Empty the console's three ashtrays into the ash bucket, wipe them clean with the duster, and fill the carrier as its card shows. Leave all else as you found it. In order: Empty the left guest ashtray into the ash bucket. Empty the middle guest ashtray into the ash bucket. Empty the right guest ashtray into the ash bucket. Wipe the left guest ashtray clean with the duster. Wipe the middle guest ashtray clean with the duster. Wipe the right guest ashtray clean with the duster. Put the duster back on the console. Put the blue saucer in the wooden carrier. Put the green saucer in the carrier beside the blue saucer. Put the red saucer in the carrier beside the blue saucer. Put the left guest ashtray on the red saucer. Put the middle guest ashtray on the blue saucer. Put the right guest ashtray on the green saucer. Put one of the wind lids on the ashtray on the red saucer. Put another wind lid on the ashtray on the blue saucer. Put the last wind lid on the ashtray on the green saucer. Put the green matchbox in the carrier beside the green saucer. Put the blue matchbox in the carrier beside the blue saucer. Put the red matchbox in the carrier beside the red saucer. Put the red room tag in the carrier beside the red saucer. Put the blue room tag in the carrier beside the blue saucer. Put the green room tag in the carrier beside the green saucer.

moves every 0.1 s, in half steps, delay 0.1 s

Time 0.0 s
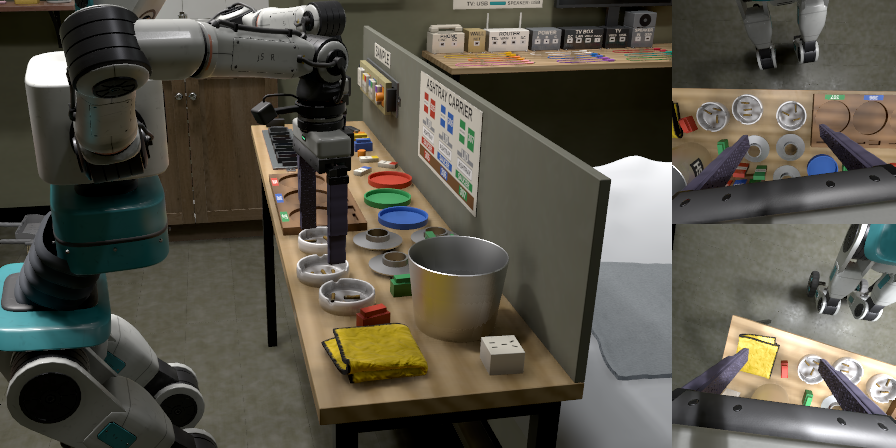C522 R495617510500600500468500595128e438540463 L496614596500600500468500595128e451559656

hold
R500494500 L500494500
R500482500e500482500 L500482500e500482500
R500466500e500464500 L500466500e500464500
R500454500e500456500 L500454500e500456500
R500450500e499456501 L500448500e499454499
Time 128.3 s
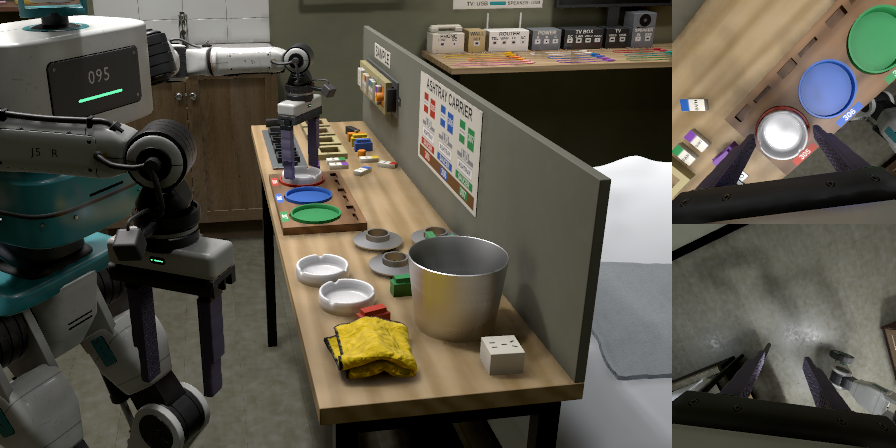C522 R457628435500600500407500536070e382556442 L480646691501600500454500411105e405582699

L510492407501530501500e537496502
L511498399499534501500e542492502
L511500399499534501500e550490501
L511500399499534501500e558486499
L514500399499534499500e565482495
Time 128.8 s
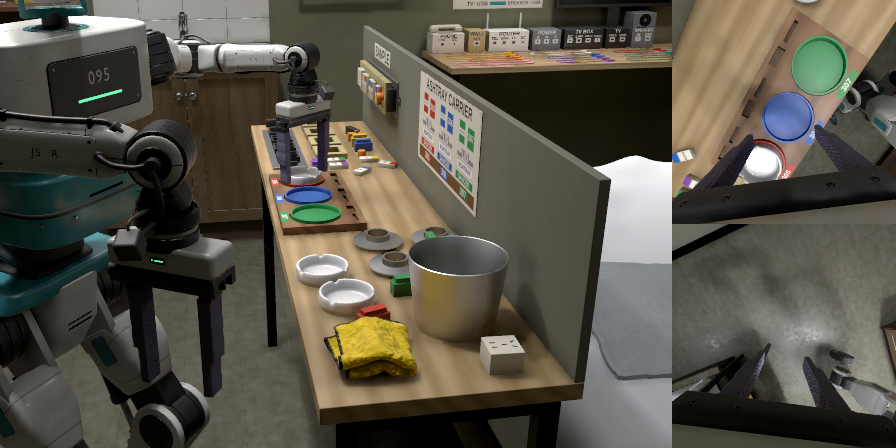C522 R457629435500600500407500536070e382556442 L483643667500600501431500427110e415580699

L512500400499534499500
L509500403499536501500
L509500403499534501500
L512500403497534500500
L512500403497534500500
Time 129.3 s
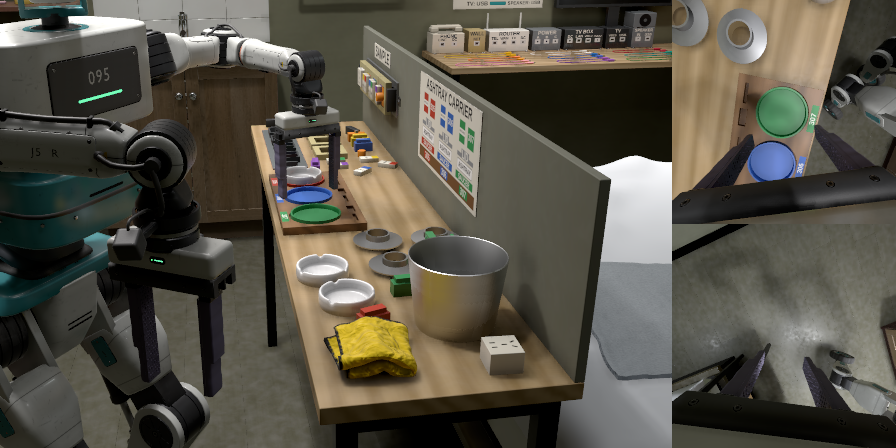C522 R457628435500600500407500536070e382556442 L486643639500600501411500454110e437573696

L512500403497534500500
L512500403499534499500
L511498404500534500500e584462435
L512498403499534501500
L513498402497534500500
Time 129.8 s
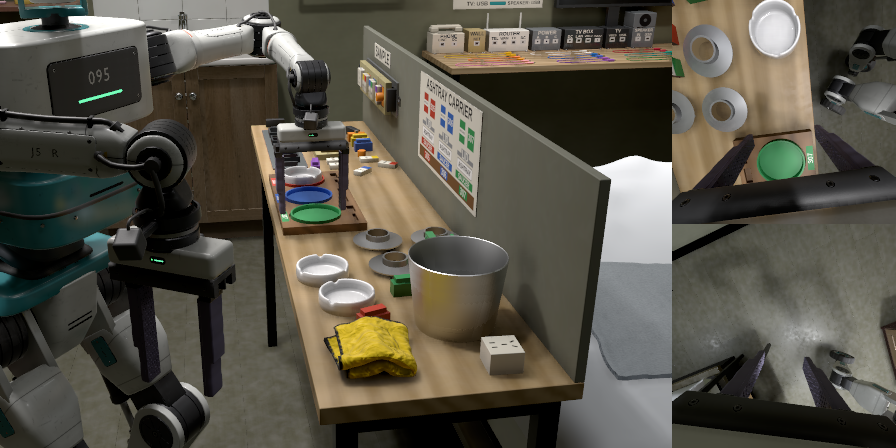C522 R457628435500600500407500536070e382556442 L489643612500600501401500486110e462564681

L511502399499536499500
L511500399499534499500
L511500399497534500500
L512498400497534500500e541484409
L510500410499530499500
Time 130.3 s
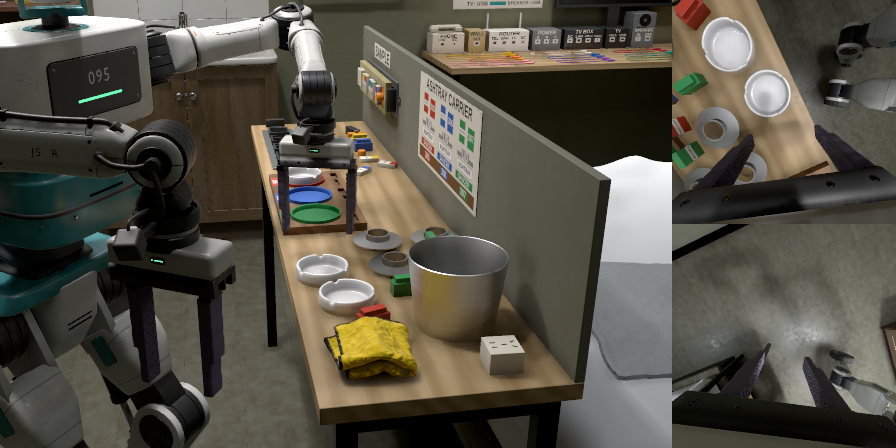C522 R457629435500600500407500536070e382556442 L492643585500600500402500519110e480558656

L510502424499522499500
L507512451500514500500
L503516476
L500512492
hold
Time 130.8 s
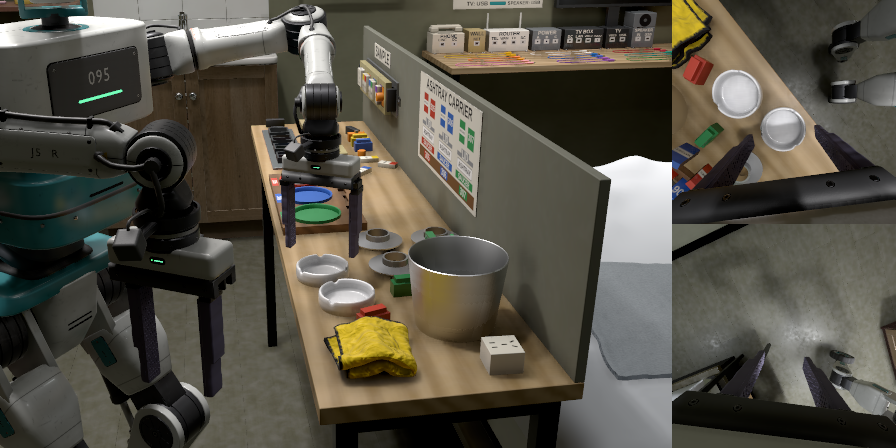C522 R457629435500600500407500536070e382556442 L494645567500600501407499536110e486557639

hold
L501500501
hold
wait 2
L500508500
L500518500
